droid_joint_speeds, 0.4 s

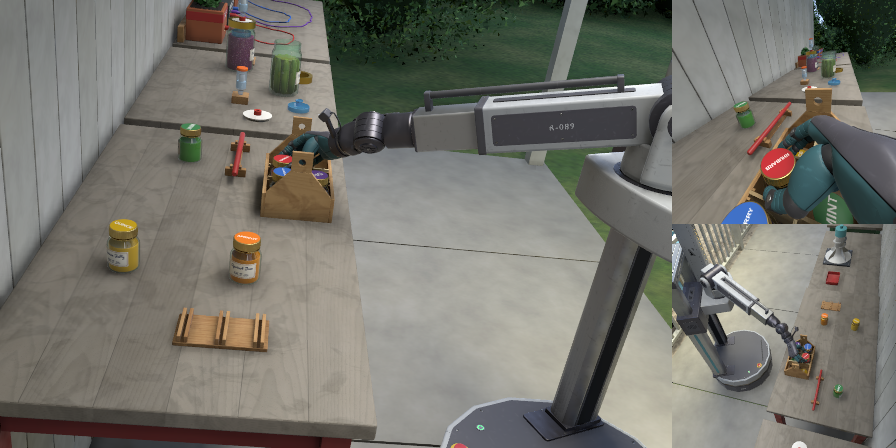R joints 44 73 107 -43 -23 111, 567 -546 884, 70 -21 -68, -29 -96 0, 49, tips 15 14 122, 24 79 123, 6 77 123, -8 29 69, -17 30 59. Torso joints 683. Base. Camera 1191 860 1523, -43 -78 -45, -90 42 12

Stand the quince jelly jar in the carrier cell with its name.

[0.00, 0.00, 0.000, 0.00, 0.00, 0.00, 0.39, 0.000, 0.000, 0.000, 0.000, 0.006, 0.000, 0.000, 0.008, 0.000, -0.002, 0.005, 0.018, -0.002, 0.001, 0.024, 0.000, 0.000, 0.000, 0.000]
